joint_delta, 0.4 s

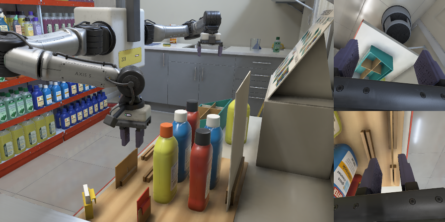R joints 85 92 -98 119 84 -79 -70, 356 -485 118, 0 0 -100, -99 -14 0, 30. L joints 87 72 -71 131 100 -103 -4, 369 320 268, 0 0 -100, 91 42 0, 94. Torso joints 365. Camera 716 -1134 461, -35 88 -32, 93 37 2

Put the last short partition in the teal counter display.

R484533506441509516485500 L500500500500500500500500
